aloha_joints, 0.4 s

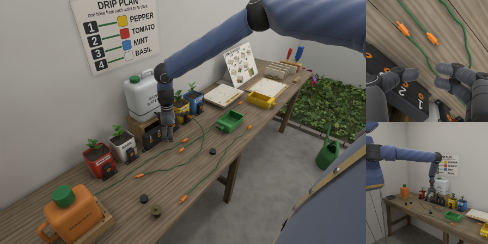R joints 88 25 -121 83 -59 2 11, 826 -161 851, 0 0 -100, -74 67 0, 28, tips 0 -26 159, 15 24 160, -15 25 160. Torso joints 866. Base. Camera 165 292 1566, 61 -51 -61, -65 -76 -2
[1.536, 0.438, -2.103, 1.444, -1.025, 0.031, 0.184, 0.18, 0.000, -0.026, 0.159, 0.015, 0.024, 0.160, -0.015, 0.025, 0.160, 0.866, 0.000, 0.000, 0.000]

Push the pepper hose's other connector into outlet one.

[1.533, 0.317, -2.101, 1.460, -1.028, 0.019, 0.131, 0.18, 0.000, -0.026, 0.159, 0.015, 0.024, 0.160, -0.015, 0.024, 0.160, 0.866, 0.000, 0.000, 0.000]
